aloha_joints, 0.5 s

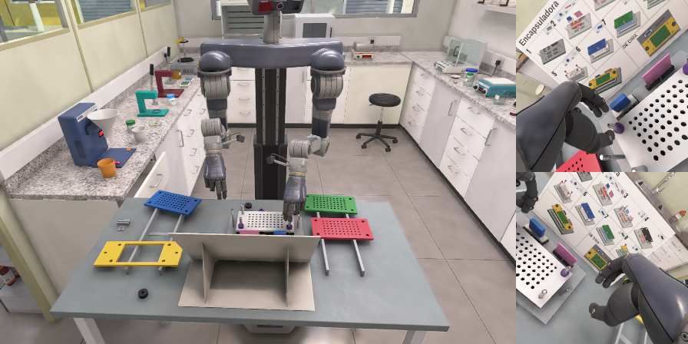R joints -11 -18 11 137 8 -83 -6, 331 -180 181, 0 0 -100, 98 17 0, 34, tips 15 22 124, 24 71 125, 6 72 125, -10 40 66, -21 39 59. L joints 9 -11 -34 117 -14 -71 13, 378 68 119, 2 -1 -100, -98 18 -2, 30, tips 15 -24 124, 24 -70 126, 7 -69 125, -10 -40 66, -22 -39 59. Torso joints 743. Base. Camera 1283 -4 854, -85 -4 -52, -3 100 -2
[0.160, -0.190, -0.597, 2.047, -0.248, -1.235, 0.221, 0.32, 0.015, -0.024, 0.124, 0.024, -0.070, 0.126, 0.007, -0.069, 0.125, -0.010, -0.040, 0.066, -0.022, -0.039, 0.059, -0.198, -0.315, 0.187, 2.395, 0.139, -1.442, -0.108, 0.35, 0.015, 0.022, 0.124, 0.024, 0.071, 0.125, 0.006, 0.072, 0.125, -0.010, 0.040, 0.066, -0.021, 0.039, 0.059, 0.743, 0.000, 0.000, 0.000]

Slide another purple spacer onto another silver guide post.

[0.164, -0.208, -0.572, 2.107, -0.213, -1.269, 0.153, 0.32, 0.015, -0.024, 0.124, 0.024, -0.069, 0.126, 0.007, -0.069, 0.125, -0.010, -0.040, 0.065, -0.021, -0.039, 0.059, -0.210, -0.357, 0.184, 2.393, 0.178, -1.402, -0.159, 0.35, 0.015, 0.023, 0.124, 0.024, 0.071, 0.125, 0.006, 0.071, 0.125, -0.010, 0.040, 0.066, -0.021, 0.039, 0.060, 0.743, 0.000, 0.000, 0.000]
